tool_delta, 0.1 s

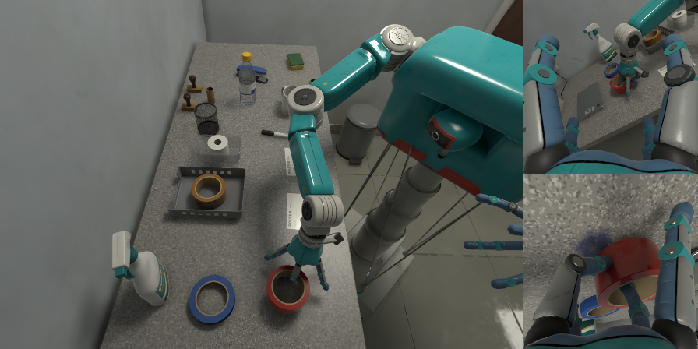R 101 720 227, -17 94 -30, -42 -35 -84, 8, tips 0 -9 121, 80 0 120, 0 13 123, -81 0 120. L 404 447 199, -97 18 15, 10 -25 96, 126, tips 0 73 123, 73 0 123, 0 -73 123, -73 0 123. Camera 768, 2 80 60, 100 -2 0

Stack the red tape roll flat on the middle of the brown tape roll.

R492509464500499502492t500522484i504500497m500464469r496500497 L500500500500500500500
